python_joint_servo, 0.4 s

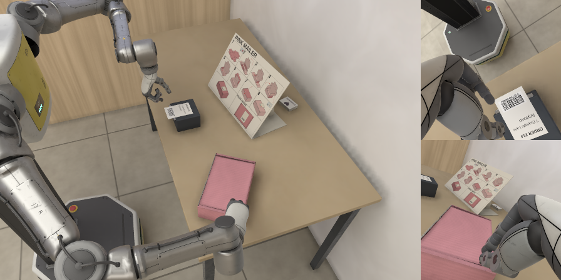R joints 31 58 -30 73 126 -59 -63, 650 -365 944, 4 48 -88, 55 72 42, 0, tips 17 40 134, 19 53 135, 7 47 76, -11 45 68. L joints 58 60 -75 135 66 -80 -81, 509 198 988, 63 8 -77, 75 20 63, 18, tips 15 -27 134, 17 -75 135, 7 -47 80, -11 -43 72. Torso joints 841. Base. Camera 483 -850 1884, 14 64 -75, 98 -21 0
right.servo_j([0.547, 1.009, -0.516, 1.268, 2.201, -1.029, -1.104])
right.gripper.move(0.000)
right.move_thumb(0.017, 0.040, 0.134)
right.move_index(0.019, 0.053, 0.135)
right.move_middle(0.007, 0.047, 0.076)
right.move_ring(-0.011, 0.045, 0.068)
left.servo_j([1.008, 1.049, -1.305, 2.354, 1.151, -1.399, -1.407])
left.gripper.move(0.018)
left.move_thumb(0.015, -0.027, 0.134)
left.move_index(0.017, -0.075, 0.135)
left.move_middle(0.007, -0.047, 0.080)
left.move_ring(-0.011, -0.043, 0.072)
torso.move(0.841)
base.move(0.000, 0.000, 0.000)

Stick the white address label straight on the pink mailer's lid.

right.move_thumb(0.018, 0.045, 0.133)
right.move_index(0.019, 0.054, 0.134)
right.move_middle(0.007, 0.047, 0.075)
right.move_ring(-0.011, 0.045, 0.065)
left.servo_j([0.957, 1.033, -1.338, 2.314, 1.080, -1.365, -1.428])
left.move_thumb(0.015, -0.026, 0.135)
left.move_index(0.016, -0.075, 0.136)
left.move_middle(0.006, -0.047, 0.080)
